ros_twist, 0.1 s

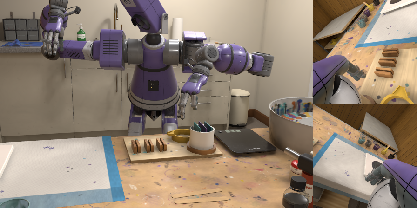R 282 -391 1066, 0 0 -100, 100 0 0, 96, tips 15 -12 123, 21 106 124, 4 106 125, -13 107 122. L 496 142 885, 1 -1 -100, -87 49 -1, 96, tips 15 12 123, 23 -102 126, 7 -106 125, -10 -40 66. Base. Camera 1659 49 1250, -96 -2 -28, -3 100 2

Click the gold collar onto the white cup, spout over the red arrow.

right_twist: {linear: {x: 0.000, y: 0.000, z: 0.000}, angular: {x: 0.00, y: 0.00, z: 0.00}}
right_gripper: {position: 0.096}
right_thumb: {thumb_x: 0.000, thumb_y: 0.000, thumb_z: 0.000}
right_index: {index_x: 0.000, index_y: 0.000, index_z: 0.000}
right_middle: {middle_x: 0.000, middle_y: 0.000, middle_z: 0.000}
right_ring: {ring_x: 0.000, ring_y: 0.000, ring_z: 0.000}
left_twist: {linear: {x: -0.049, y: -0.021, z: -0.026}, angular: {x: 0.00, y: 0.03, z: 0.68}}
left_gripper: {position: 0.096}
left_thumb: {thumb_x: 0.000, thumb_y: 0.000, thumb_z: 0.000}
left_index: {index_x: 0.000, index_y: 0.000, index_z: 0.000}
left_middle: {middle_x: 0.000, middle_y: 0.000, middle_z: 0.000}
left_ring: {ring_x: 0.000, ring_y: 0.000, ring_z: 0.000}
cmd_vel: {linear: {x: 0.000, y: 0.000}, angular: {z: 0.00}}
